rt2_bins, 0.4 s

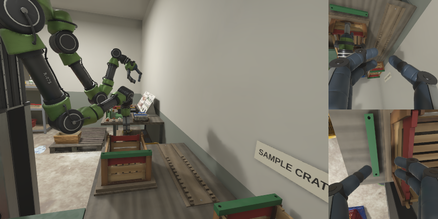R 427 151 165, 5 -8 -100, 2 -100 9, 38, tips 0 -28 145, 12 27 147, -12 27 147. L 500 337 470, 32 -43 -85, 95 22 24, 18, tips 0 18 145, 12 -17 146, -12 -17 146. Base. Camera 393 -850 490, 26 95 -18, 97 -25 6

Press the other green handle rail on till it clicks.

0 127 155 67 130 134 126 178 128 128 128 128 128 128 128 128 128 128 128 128 128 128 128 218 128 128 128 128 128 128 128 128 128 128 128 128
